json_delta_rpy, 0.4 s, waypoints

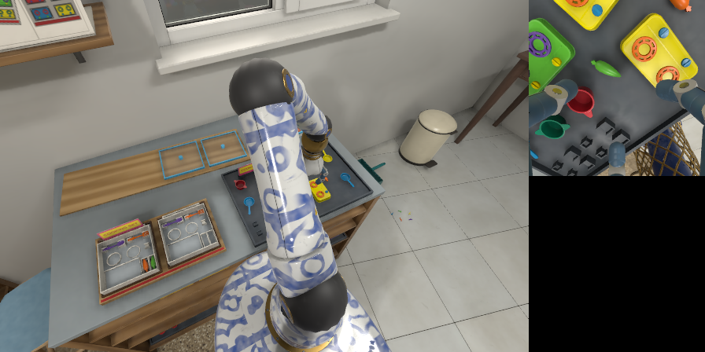R 400 -231 82, 0 2 -100, -97 -23 0, 82, tips 0 -49 147, 42 24 146, -42 24 146. Base. Camera 7 118 782, 55 -27 -79, -44 -90 0

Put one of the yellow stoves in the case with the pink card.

{"arm": {"position": {"x": 1.5, "y": -60.7, "z": -18.8}, "rotation": {"roll": -0.4, "pitch": -0.5, "yaw": -14.8}, "thumb": {"thumb_x": 0.0, "thumb_y": -0.2, "thumb_z": 0.0}, "index": {"index_x": -0.2, "index_y": 0.5, "index_z": 0.0}, "middle": {"middle_x": -0.3, "middle_y": 0.2, "middle_z": 0.0}}}
